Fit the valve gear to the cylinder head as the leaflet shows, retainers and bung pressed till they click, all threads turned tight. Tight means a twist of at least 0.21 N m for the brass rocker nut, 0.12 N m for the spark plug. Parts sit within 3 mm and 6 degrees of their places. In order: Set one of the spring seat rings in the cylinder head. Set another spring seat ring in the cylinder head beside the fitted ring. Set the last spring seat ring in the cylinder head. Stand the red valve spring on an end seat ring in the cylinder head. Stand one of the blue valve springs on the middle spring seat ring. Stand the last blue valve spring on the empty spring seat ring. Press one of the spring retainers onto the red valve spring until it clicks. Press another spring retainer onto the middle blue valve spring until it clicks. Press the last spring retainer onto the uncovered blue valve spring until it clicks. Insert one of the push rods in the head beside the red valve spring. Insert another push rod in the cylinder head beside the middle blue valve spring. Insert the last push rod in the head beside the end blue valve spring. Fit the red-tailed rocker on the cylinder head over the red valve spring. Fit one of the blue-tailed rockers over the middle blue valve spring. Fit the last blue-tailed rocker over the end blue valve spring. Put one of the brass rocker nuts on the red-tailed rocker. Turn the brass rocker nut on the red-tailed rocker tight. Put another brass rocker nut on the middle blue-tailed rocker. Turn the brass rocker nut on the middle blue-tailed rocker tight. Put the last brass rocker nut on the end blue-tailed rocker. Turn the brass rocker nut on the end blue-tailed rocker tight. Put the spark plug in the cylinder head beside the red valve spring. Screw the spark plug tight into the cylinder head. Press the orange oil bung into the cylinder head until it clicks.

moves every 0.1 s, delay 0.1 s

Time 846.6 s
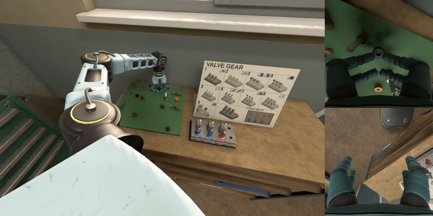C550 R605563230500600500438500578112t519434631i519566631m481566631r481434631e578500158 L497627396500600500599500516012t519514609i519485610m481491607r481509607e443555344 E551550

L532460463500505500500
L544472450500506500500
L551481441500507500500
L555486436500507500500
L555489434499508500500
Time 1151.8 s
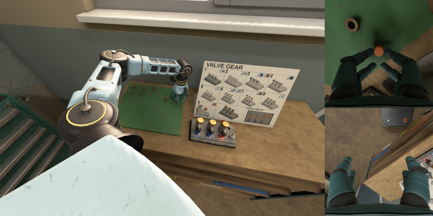C550 R605563230500600500438500578112t519434631i519566631m481566631r481434631e578500158 L527631377500600500583500555018t519518630i519483631m481491628r481508628e458556348 E551550

L500495499t500485495i500522491m500512494r500487494
L499490499
L499483498
L499477496i500522490
L499466494
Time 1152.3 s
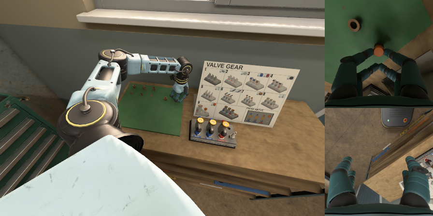C550 R605563230500600500438500578112t519434631i519566631m481566631r481434631e578500158 L527627376500600500583500555018t519517630i519483631m481494627r481505627e457555348 E551550

L499455492
L501446488499498500500
L506444483499494500500
L521452472499484500500
L537464460500474501500e528489503
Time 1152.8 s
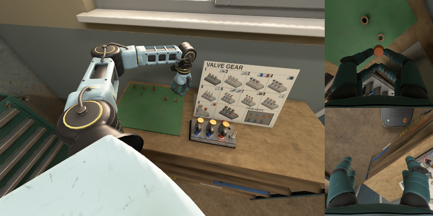C550 R605563230500600500438500578112t519434631i519566631m481566631r481434631e578500158 L528610372501600500581499558018t519517630i519483631m481494627r481505627e455552348 E551550

L553479452500464501500e545492505
L564490448500457501500e556493502
L571497450500453500500
L576500453500450499500
L577500455500449499500
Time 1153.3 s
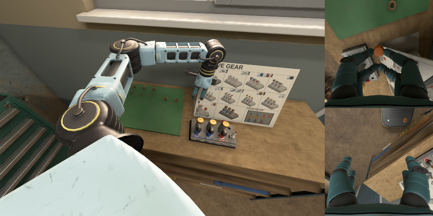C550 R605563230500600500438500578112t519434631i519566631m481566631r481434631e578500158 L553602353499600500536500593018t519517630i519483631m481494627r481505627e477548348 E551550

L577501454500448499500
L575502451500449499500
L571506450500451499500
L561518455500458499500
L547532463500467499500
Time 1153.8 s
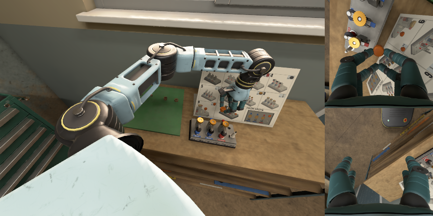C550 R604563230500600500438500578112t519434631i519566631m481566631r481434631e578500159 L582604334499600500470500595018t519517630i519483631m481494627r481505627e505548337 E551550

L529543476500479499500
L515545488
L505534496501495498500
hold
hold
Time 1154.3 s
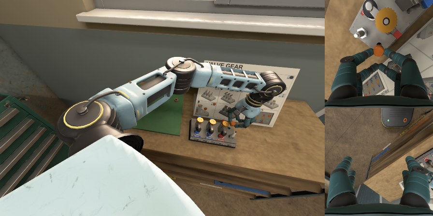C550 R604563230500600500438500578112t519434631i519566631m481566631r481434631e578500158 L590619328500600500453500588018t519517630i519483631m481494627r481505627e513555331 E551550

hold
hold
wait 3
L497500501
hold
hold
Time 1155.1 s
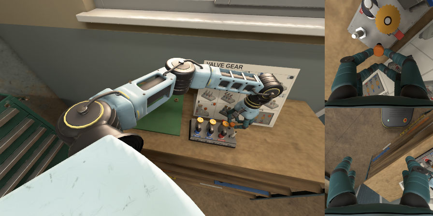C550 R604563230500600500438500578112t519434631i519566631m481566631r481434631e578500158 L590619328500600501452500588018t519517630i519483631m481494627r481505627e513555331 E551550

hold
L498499500
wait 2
L499502500499500500500
L499506500
L499510499
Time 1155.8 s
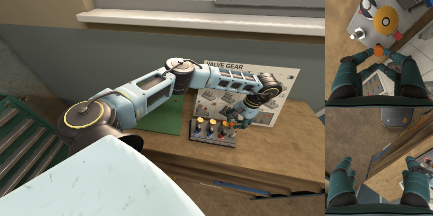C550 R604563230500600500438500578112t519434631i519566631m481566631r481434631e578500158 L589620329500600500453500588018t519517630i519483631m481494627r481505627e513556331 E551550

L498511499
L498510499
L498508500
L499505500
L499502500500500500500
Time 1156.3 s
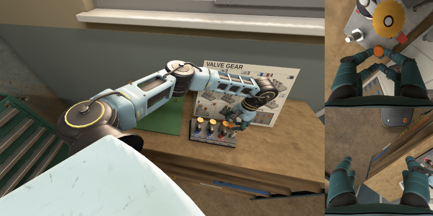C550 R604563230500600500438500578112t519434631i519566631m481566631r481434631e578500158 L589624328500600500452500588018t519516630i519482631m481494627r481505627e513558331 E551550

hold
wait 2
L499501500t500478489i500535479m500522486r500479486
L499502500t500468481i500547463m500534472r500467472
L498504500t500467480i500547462m500534471r500466471
L498506500i500548461m500534471r500466470
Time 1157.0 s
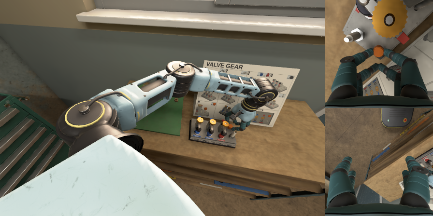C550 R604563230500600500438500578112t519434631i519566631m481566631r481434631e578500159 L589624328500600500452500588016t519515630i519483631m481495626r481504626e513558330 E551550

L498507500
L499508500
L499509500
L499509500
hold
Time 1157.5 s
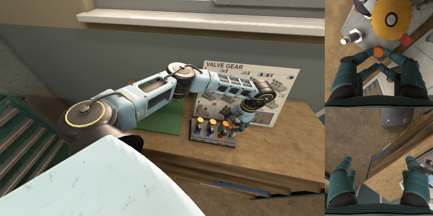C550 R605563230500600500438500578112t519434631i519566631m481566631r481434631e578500159 L590626328500600499453500588016t519516630i519483630m481495626r481504626e514559330 E551550

hold
hold
L499502501t500474486i500539474m500528479r500473479
L498499501t500491496i500515494m500510494r500490494
L499498500t500501500i500499500m500499500r500501500
L499497500t500503500i500497500m500497500r500503500
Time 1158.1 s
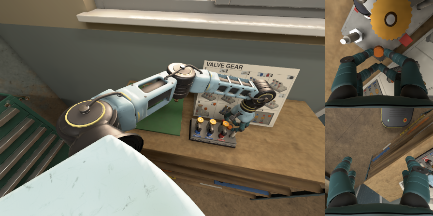C550 R605563230500600500438500578112t519434631i519566631m481566631r481434631e578500159 L589626329500600499453501588018t519517630i519483630m481494627r481504626e514559330 E551550

L498494500t500503500i500496500m500497500r500504500
L498490500t500502500
L498486500
L499485500i500501500m500494502r500507502
L499488500t500501501i500500501m500491503r500510503
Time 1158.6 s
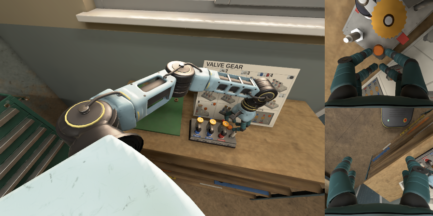C550 R604563230500600500438500578112t519434631i519566631m481566631r481434631e578500158 L589624328500600500453500588025t519520630i519479630m481491627r481508627e513558331 E551550

Lm500490504r500511504
Lt500501501m500492503r500508503
Li500499500r500505502
Lt500501500m500497501r500503501
Lm500498500
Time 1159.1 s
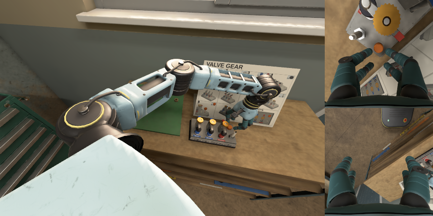C550 R604563230500600500438500578112t519434631i519566631m481566631r481434631e578500158 L589621328500600500453500588027t519522631i519478631m481479631r481521631e513556331 E551550

Lt500495500i500505500m500505500r500496500
Lt500495500m500505500
Li500505500r500495500
Lt500495500i500505500m500505500r500495500
Lt500495500i500505500m500505500r500496500
Lt500495500i500505500m500505500r500495500
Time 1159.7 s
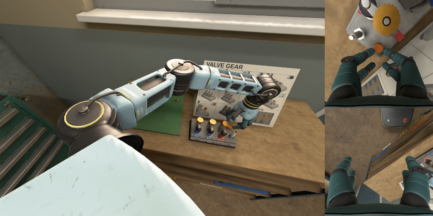C550 R604563230500600500438500578112t519434631i519566631m481566631r481434631e578500158 L589621328500600500453500588013t519514631i519485631m481486631r481515631e513556331 E551550

Lt500495500i500505500m500505500r500495500
Lt500495500i500505500m500505500r500495500
Lt500495500i500505500m500505500r500495500
Lt500495500i500505500m500505500r500495500
Lt500496500i500505500m500505500r500495500
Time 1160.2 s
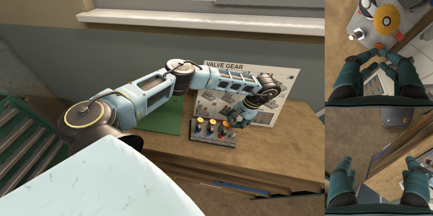C550 R604563230500600500438500578112t519434631i519566631m481566631r481434631e578500158 L589621328500600500453500588001t519508631i519491631m481492631r481509631e513556331 E551550

L499501499t500498499i500503499m500503499r500497499
L499503499t500494497i500509496m500509496r500491496
L499506499
L499508500t500496499i500506498m500506498r500494498
L498509500r500495498
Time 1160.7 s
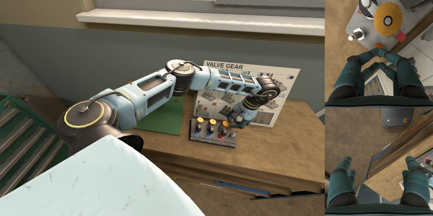C550 R604563230500600500438500578112t519434631i519566631m481566631r481434631e578500158 L589622328500600500452500588000t519505631i519494631m481494631r481506631e513557331 E551550

L498509500
L498511500t500493497i500511495m500511495r500489495
L498513500t500490495i500517492m500517491r500484492
L498513500
hold
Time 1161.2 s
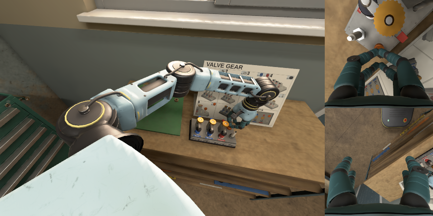C550 R605563230500600500438500578112t519434631i519566631m481566631r481434631e578500159 L590623329500600499452500588000t519505630i519494630m481495631r481506631e514558331 E551550

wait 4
L498512500
hold
L498509500
L498506500
L498503500
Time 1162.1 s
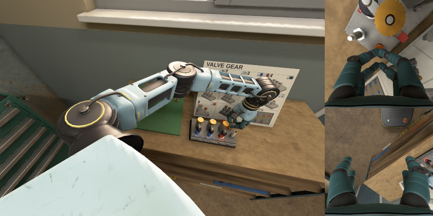C550 R605563231500600500438500578112t519434631i519566631m481566631r481434631e579500160 L590623329499600499452500588000t519505630i519494630m481495631r481506631e515558330 E551550

L497501500r500484492
hold
hold
L498501500
hold
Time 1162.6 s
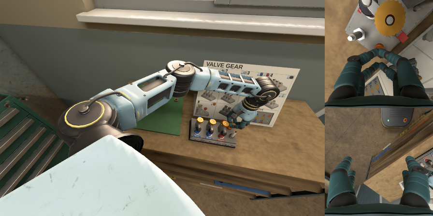C550 R604563230500600500438500578112t519434631i519566631m481566631r481434631e578500159 L590623328500600499452500588000t519505630i519494631m481495631r481506631e513557331 E551550

L498501500
hold
L498499500m500515492
L498489500t500499498i500506496m500506496r500494496
L497477499t500515501i500487500m500487500r500513500
L494464491t500526501i500474500m500474500r500526500
L490457480t500525501i500473501m500473501r500526501
L484452465m500480500r500519500
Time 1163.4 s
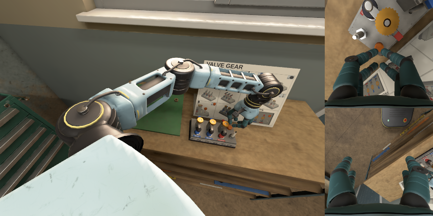C550 R604563230500600500438500578112t519434631i519566631m481566631r481434631e578500158 L589616327500600500452500588025t519522631i519481631m481481631r481519631e512553332 E551550

L479449452
L475449444
L473449441
L475456448
L479464457
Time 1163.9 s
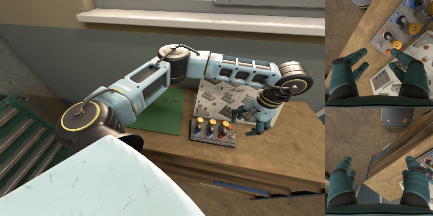C550 R604563230500600500438500578112t519434631i519566631m481566631r481434631e578500159 L581596308501600500452500588050t519533631i519467631m481467631r481533631e508544335 E551550

L486477472
hold
L496495494
L498498498
hold
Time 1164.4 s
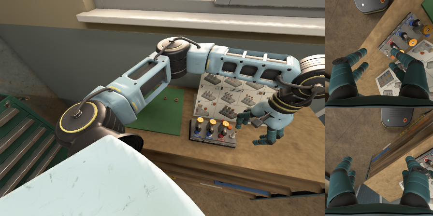C550 R604563230500600500438500578112t519434631i519566631m481566631r481434631e578500159 L577589299500600500452500588050t519533631i519467631m481467631r481533631e509542334 E551550

hold
hold
hold
hold
hold
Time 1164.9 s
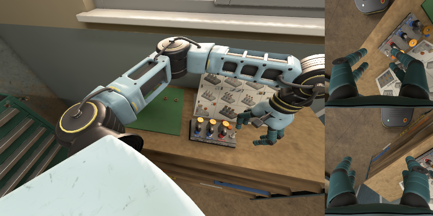C550 R604563230500600500438500578112t519434631i519566631m481566631r481434631e578500159 L577589299500600500452500588050t519533631i519467631m481467631r481533631e509542334 E551550

hold
hold
hold
hold
hold
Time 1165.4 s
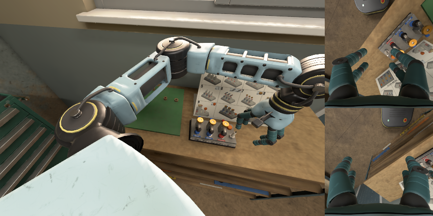C550 R604563230500600500438500578112t519434631i519566631m481566631r481434631e578500159 L577589299500600500453500588050t519533631i519467631m481467631r481533631e509542334 E551550

done
